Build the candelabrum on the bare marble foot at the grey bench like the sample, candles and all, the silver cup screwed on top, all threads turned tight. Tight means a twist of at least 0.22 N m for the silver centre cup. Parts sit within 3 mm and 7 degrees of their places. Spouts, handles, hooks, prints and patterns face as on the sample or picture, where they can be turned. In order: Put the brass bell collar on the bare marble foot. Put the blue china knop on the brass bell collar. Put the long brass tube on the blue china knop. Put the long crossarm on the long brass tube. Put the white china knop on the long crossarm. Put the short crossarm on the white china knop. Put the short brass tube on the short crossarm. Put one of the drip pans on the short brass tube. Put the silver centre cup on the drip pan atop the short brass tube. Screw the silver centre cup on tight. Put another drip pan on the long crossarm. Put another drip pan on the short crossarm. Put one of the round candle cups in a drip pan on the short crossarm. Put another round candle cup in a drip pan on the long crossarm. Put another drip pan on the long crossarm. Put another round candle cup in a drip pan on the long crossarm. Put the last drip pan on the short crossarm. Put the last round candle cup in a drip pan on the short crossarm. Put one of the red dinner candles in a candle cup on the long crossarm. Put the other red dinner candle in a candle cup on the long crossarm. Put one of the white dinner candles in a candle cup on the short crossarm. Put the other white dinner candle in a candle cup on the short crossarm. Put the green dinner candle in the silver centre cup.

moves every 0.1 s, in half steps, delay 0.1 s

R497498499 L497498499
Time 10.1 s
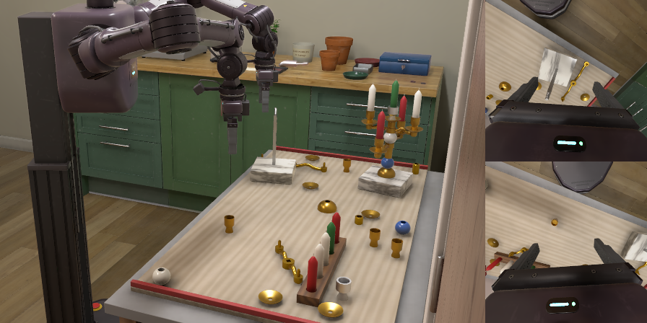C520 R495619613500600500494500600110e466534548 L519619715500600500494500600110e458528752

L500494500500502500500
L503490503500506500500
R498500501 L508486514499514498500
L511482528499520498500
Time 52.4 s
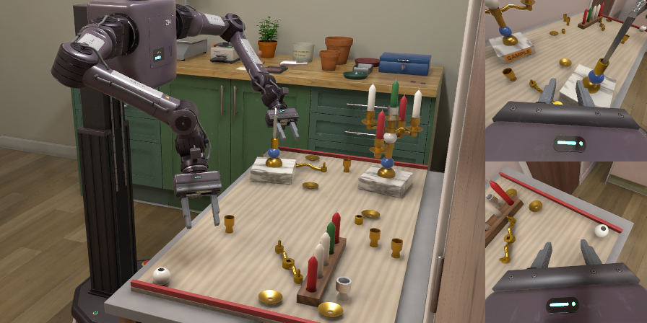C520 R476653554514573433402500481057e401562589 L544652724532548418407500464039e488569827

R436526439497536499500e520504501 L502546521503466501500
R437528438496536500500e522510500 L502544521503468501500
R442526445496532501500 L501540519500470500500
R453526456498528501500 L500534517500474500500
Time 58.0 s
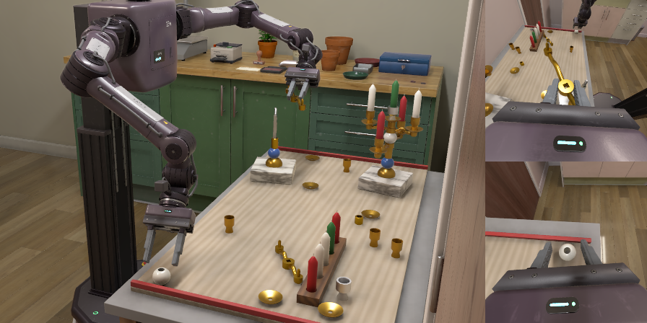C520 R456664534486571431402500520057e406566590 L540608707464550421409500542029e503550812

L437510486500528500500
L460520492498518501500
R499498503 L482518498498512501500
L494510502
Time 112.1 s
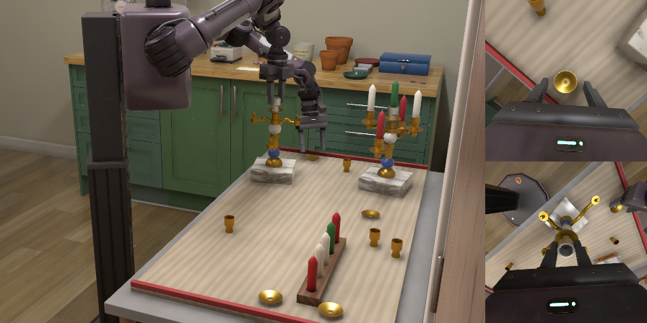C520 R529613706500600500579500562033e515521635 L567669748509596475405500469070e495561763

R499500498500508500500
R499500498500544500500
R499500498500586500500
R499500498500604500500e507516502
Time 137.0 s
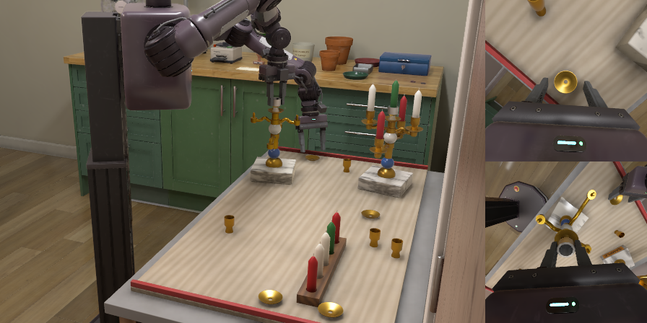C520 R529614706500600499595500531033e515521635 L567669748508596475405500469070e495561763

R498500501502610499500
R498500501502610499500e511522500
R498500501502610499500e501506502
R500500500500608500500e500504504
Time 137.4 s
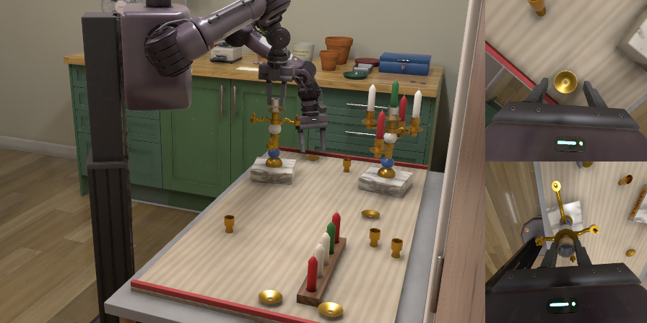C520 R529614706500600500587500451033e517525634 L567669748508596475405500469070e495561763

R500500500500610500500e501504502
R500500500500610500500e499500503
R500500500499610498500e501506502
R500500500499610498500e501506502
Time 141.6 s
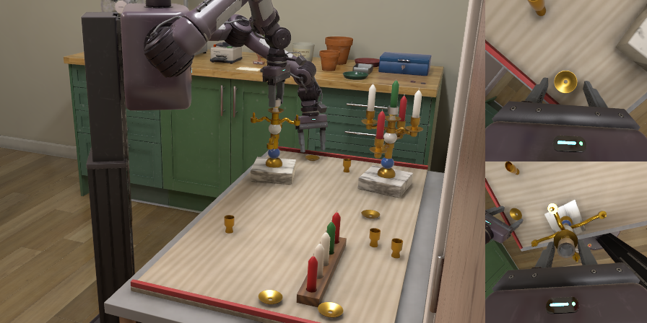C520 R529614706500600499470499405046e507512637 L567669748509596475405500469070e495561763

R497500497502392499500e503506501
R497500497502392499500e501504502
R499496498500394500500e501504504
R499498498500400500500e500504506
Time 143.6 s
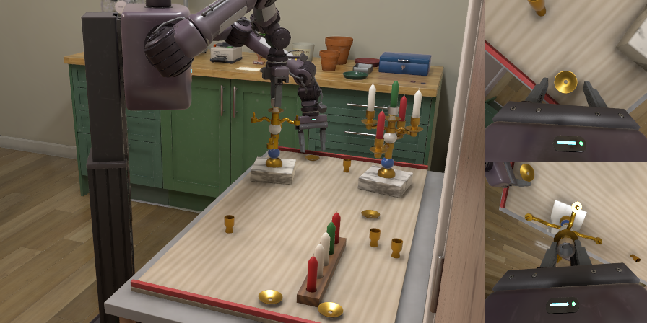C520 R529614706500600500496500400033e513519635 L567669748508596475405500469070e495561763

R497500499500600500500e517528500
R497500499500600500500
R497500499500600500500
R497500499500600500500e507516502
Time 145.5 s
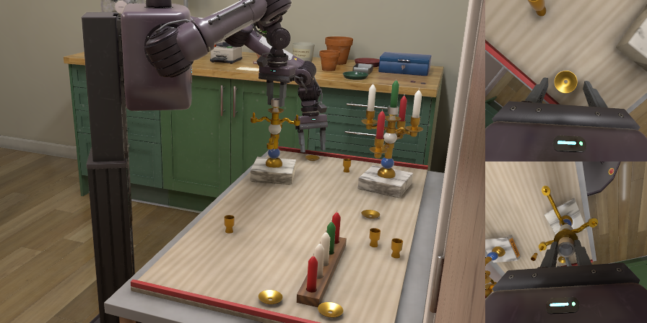C520 R530615706500600500415500552032e517526634 L567669748508596475405500469070e495561764

R496498495500542500500
R496498495500532500500
hold
hold
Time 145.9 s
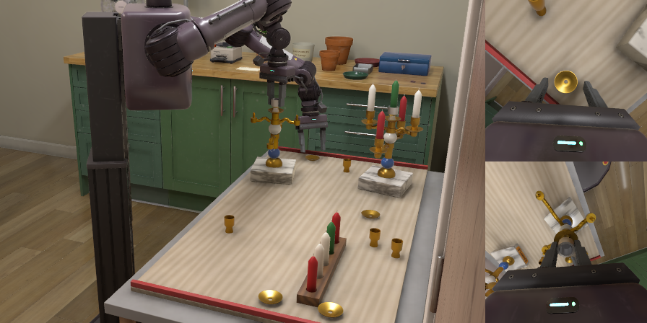C520 R530615706500600500427500568032e517526634 L567669748508596475405500469070e495561764

R496498495500526500500e500504504
R496498495500544500500
R494498496500532500500
R494498496500514500500
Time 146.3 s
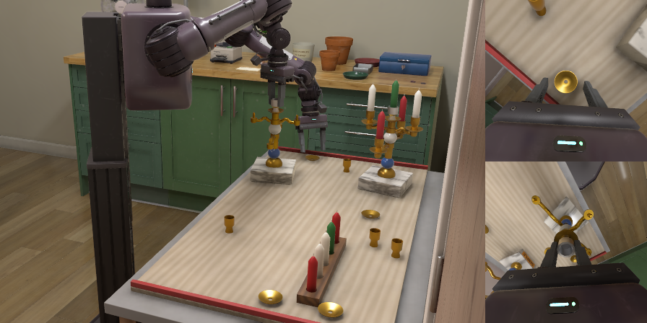C520 R530615706500600500440500580032e518526634 L567669748508596475405500469070e495561764

hold
hold
R497498497500500500500
hold
hold
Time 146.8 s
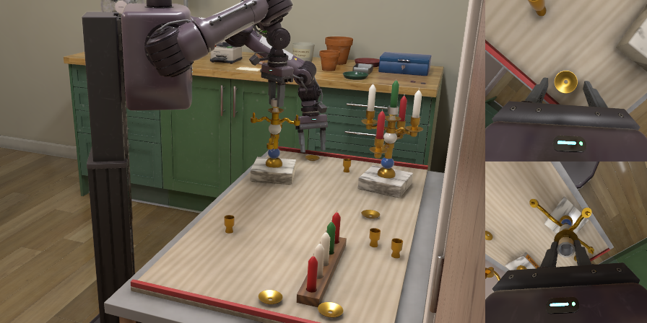C520 R530615706500600500442500582032e518527634 L567669748508596475405500469070e495561764

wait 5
R497498497500500500514
hold
R495498498500502500500
hold
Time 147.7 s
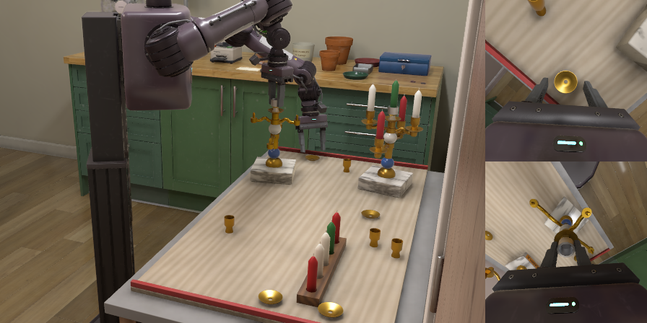C520 R529615706500600500443500582042e518527634 L567669748508596475405500469070e495561764

hold
hold
hold
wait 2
L497504497
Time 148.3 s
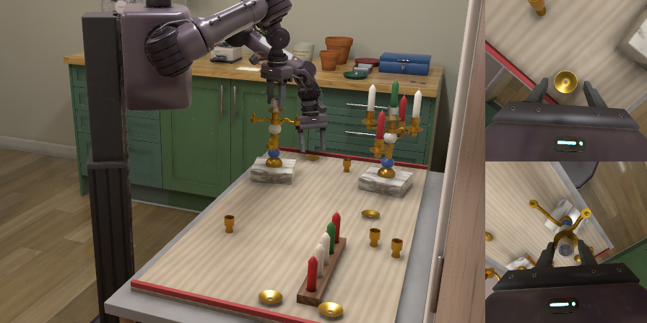C520 R529615706500600500443500582046e518527634 L567669748508596475405500469070e495561763

L497512499
L497524499
L497530499
L497524497
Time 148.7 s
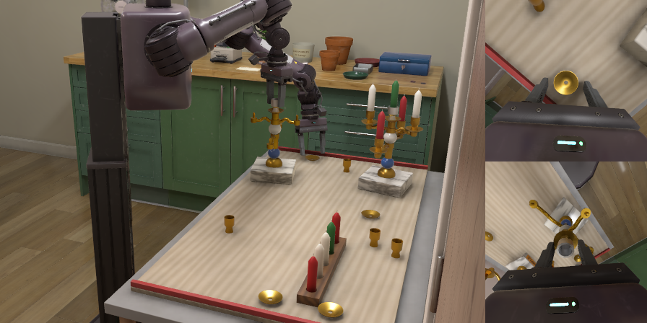C520 R529615706500600500443500582046e518527634 L567675748508596475405500469070e496565762

L497514497
L497506499
hold
L497498497
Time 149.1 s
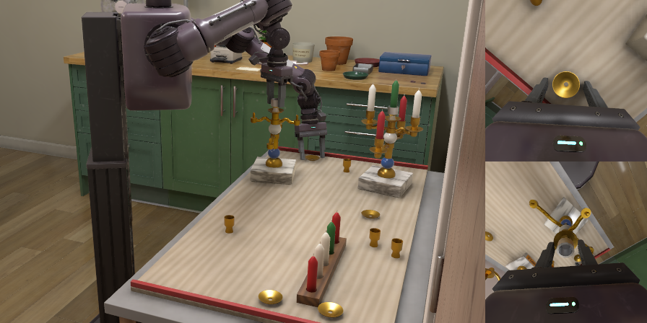C520 R529614706500600500443500582046e518527634 L567676748509596475405500469070e496566761

L497498497501500502475
hold
hold
hold
hold
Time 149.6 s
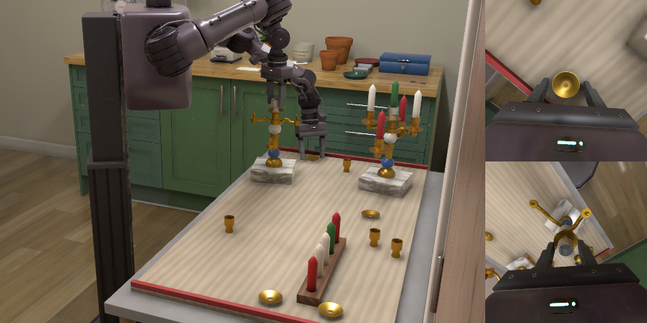C520 R529615706500600500443500582046e518527634 L567676748508597475405499469054e497566760

hold
hold
hold
R499488496 L497486497502500499490
R499476496 L497472497
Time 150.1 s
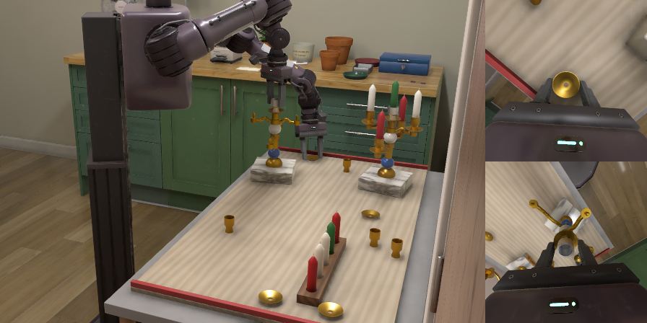C520 R529614706500600500443500582046e518526634 L567676748508597476405500469052e496566761

R497462493e489474498 L490450497499498498500
R495454487500498500524e482460492 L480430497500496500500
R494458464500490500500e492462469 L472412494500496500500
R497470437500480500500 L469402491500496500500
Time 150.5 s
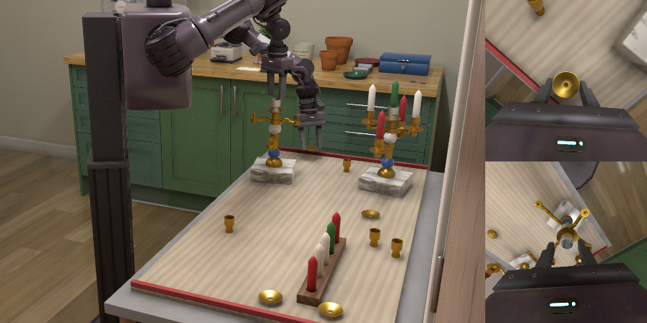C520 R529605703500600500440500580046e516519630 L564662748509597476406501467052e491556769

R501490414500474500500 L471398486
R505510402500472500500 L472400479499498503500
R506526399500470500500e515500413 L463406471
R507534401500470500500e509502419 L451414468
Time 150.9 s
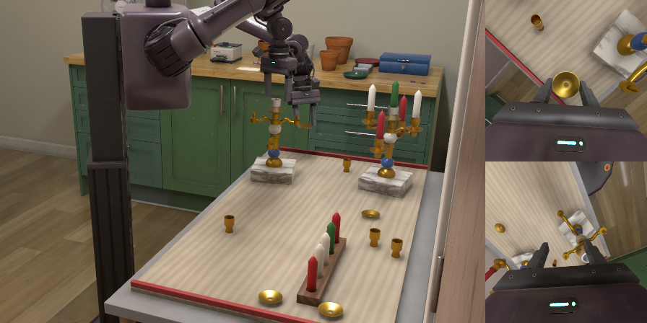C520 R530607683500600500425500566070e519517611 L557640744509597476406500465052e481545776

R506538405500470500500e506508422 L434428463500502500500
R507542407500470500500e504512428 L421446462500504500500
R509546406498470501500 L421474462498506501500
R511546408498472501500 L431494467
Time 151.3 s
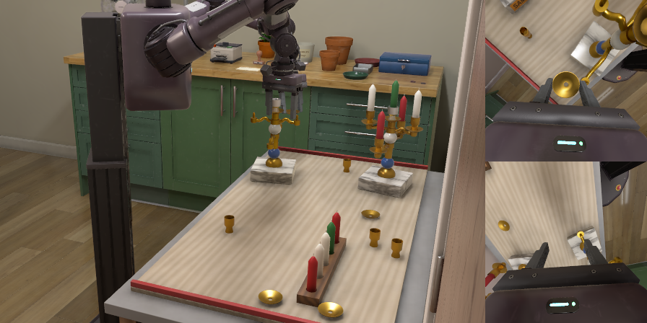C520 R532616662500600500411500547070e520519593 L542629736509596475405501467052e469542782

R513546407498472501500 L451508478501502502500
R513546411498472501500e492514441 L472510487
R509546424498476501500e493514453 L487506494
R506540438498480501500e495516465
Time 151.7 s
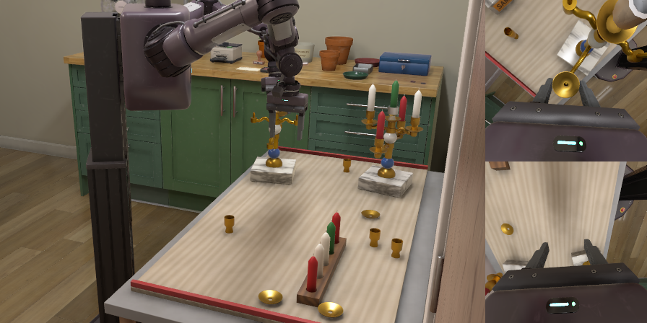C520 R535627644499600499404500528070e518522580 L535630733508597476405500468052e465543784

R502532461498486501500e503520480
R500522483499492498500e507520491
R499512496
hold
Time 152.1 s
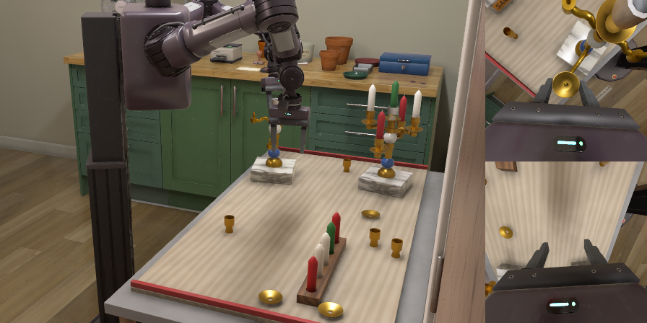C520 R535632638500600499402500520070e518526577 L535630733508597476405500468052e465543784

R499498498
R499498498500500500500
hold
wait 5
L497508499
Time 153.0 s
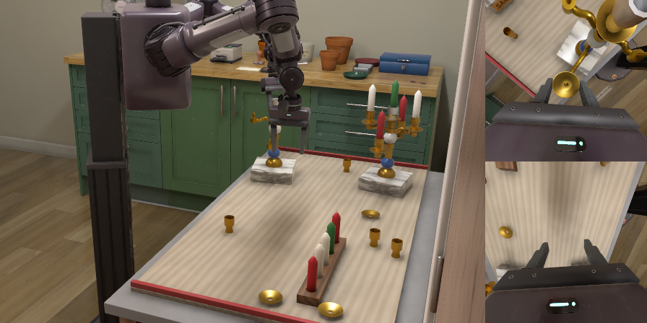C520 R535632639500600498402500520070e519526577 L535630733508597476405500468052e465543784

L497516499
L499524498
L499526498
L497522499
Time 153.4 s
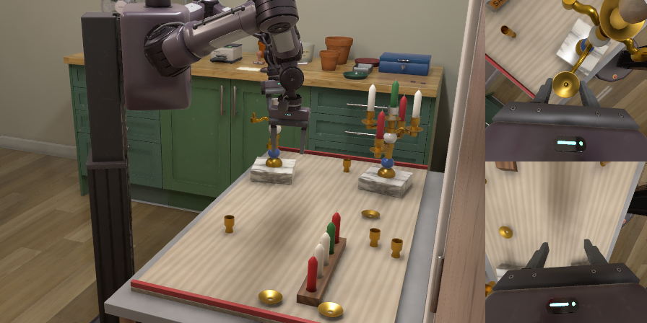C520 R535632639500600498402500520070e519526577 L535636733508597475405500468052e466545784

L497514499
R497498499 L497508497
hold
hold
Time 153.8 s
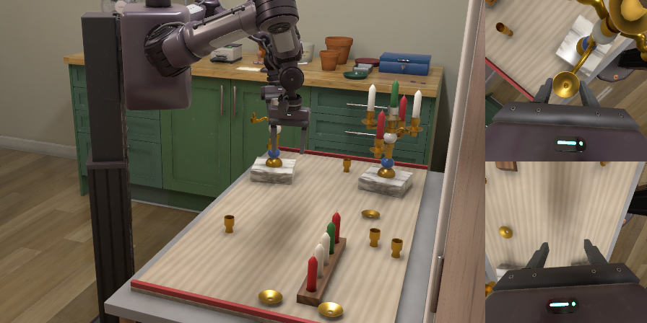C520 R535632639500600498402500520070e519526577 L534638733508597476405500468052e467546784

L499498498
L499498498500500500515
hold
hold
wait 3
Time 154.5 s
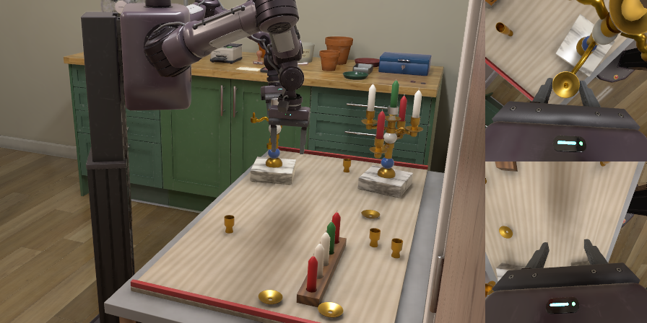C520 R535632639500600498402500520070e519526577 L535638733508597475405500468066e467546784

hold
hold
R501492504500496500500 L494494507
R508482510498492501500 L491488516
R525470516496486501500 L488482530
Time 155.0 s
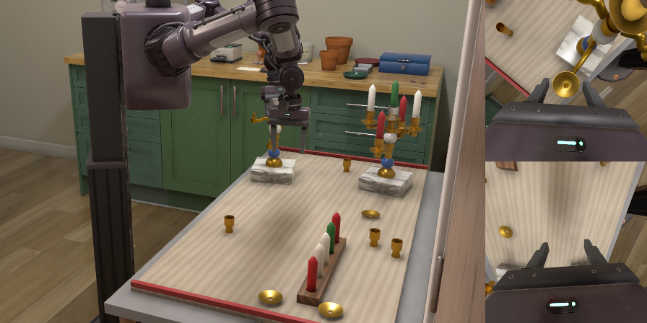C520 R536631639499600498402500519070e519525578 L534637734508597476405500468067e465546785

R548466520496478500500 L485476544500498500477
R572472515496472500500 L489476566500494500500
R590484506494466500500 L498480582500490500500e471494507
R598502494493466498500e520514550 L507486590503488501500
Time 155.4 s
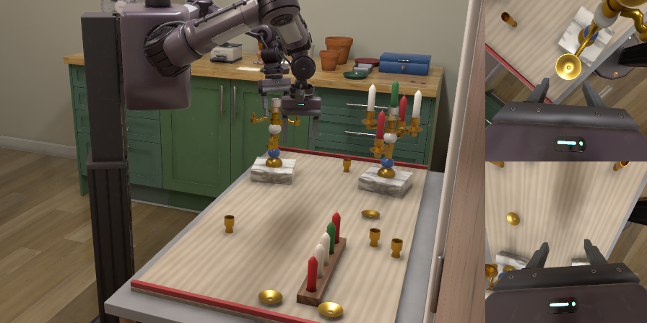C520 R549625643500600495400500501070e520522587 L532633747509597476406500465053e457545787

R597518486493466498500e523528543 L516488590503488501500
R589536474493466498500e526544533 L520494589503488501500
R579552467492464497500e525556527 L521498586503488501500
R570564464494464496500e524560523 L519502576503490501500
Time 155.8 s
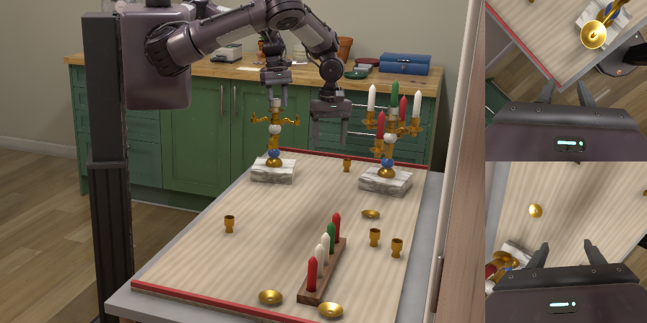C520 R570630639502599489403499474070e525531595 L536631767511597478410500457044e457544787

R562570465493466494500e522568517 L513506561502492499500
R558576467492466495500e519578516 L509508539502496499500
R552580469492466495500e516580519 L504508520
R551582472493466492500e511572524 L501504508
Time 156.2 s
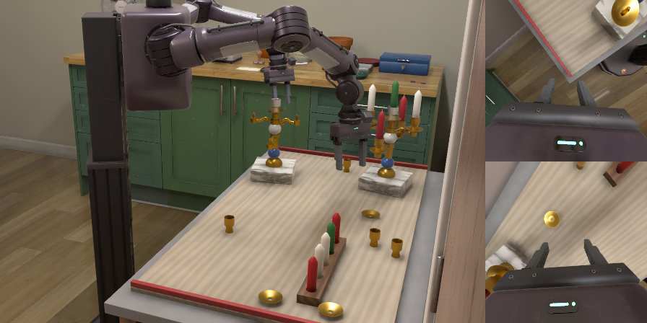C520 R585648632509598484415499447070e529546598 L540633780511597479412500453044e459544786

R551582476493466492500e508576525 Le512500498
R542574481495470493500e501570525
R531564486495474493500e501560525
R520546490496482495500e497546520
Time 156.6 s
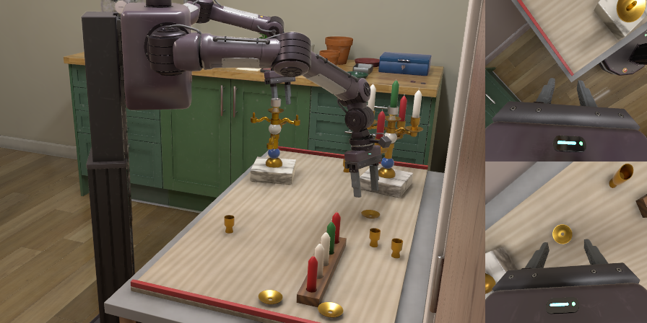C520 R594663628516597483428499431070e530559602 L540634780511597479412500453044e460545786

R507528495499488496500e498530511
R501512497e499516509
R499502496e498508507
Re498506505
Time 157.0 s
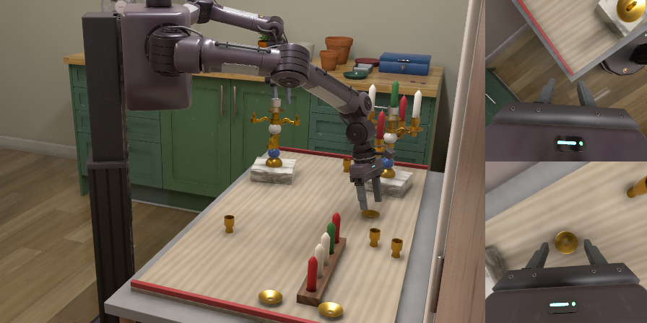C520 R597669627519597483433500425070e530563603 L540633780511597479412500453044e460545786

hold
hold
R497504497
R497514497
